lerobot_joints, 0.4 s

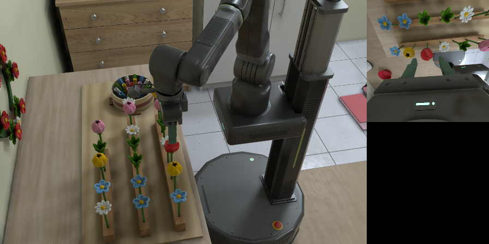R joints -52 25 77 0 78 52, 408 333 259, 0 0 -100, 0 -100 0, 57. Torso joints 436. Base. Camera 505 1095 1030, -12 -71 -69, -98 17 0
{"j1.pos": -51.5, "j2.pos": 24.8, "j3.pos": 77.4, "j4.pos": 0.0, "j5.pos": 77.9, "j6.pos": 51.5, "grip.pos": 52, "t1.pos": 436.2, "forward.pos": 0.0, "left.pos": 0.0, "turn_left.pos": 0.0}

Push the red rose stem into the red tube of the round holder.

{"j1.pos": -52.0, "j2.pos": 26.6, "j3.pos": 80.6, "j4.pos": 0.0, "j5.pos": 72.9, "j6.pos": 52.0, "grip.pos": 52, "t1.pos": 436.2, "forward.pos": 0.0, "left.pos": -0.1, "turn_left.pos": 0.0}
